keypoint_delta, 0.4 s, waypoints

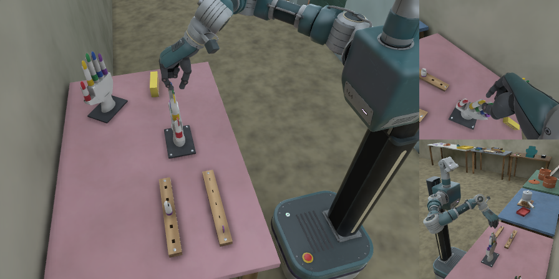R -114 569 719, -5 100 -1, -99 -5 -15, 5, tips 15 32 125, 15 62 125, 7 42 72, -10 41 65, -21 39 58. Base. Camera 856, -3 74 67, 100 4 0

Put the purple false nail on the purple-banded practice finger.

R552549371503500499495499496t500500500i500500500m500501501r500500500l500500501 B500500500
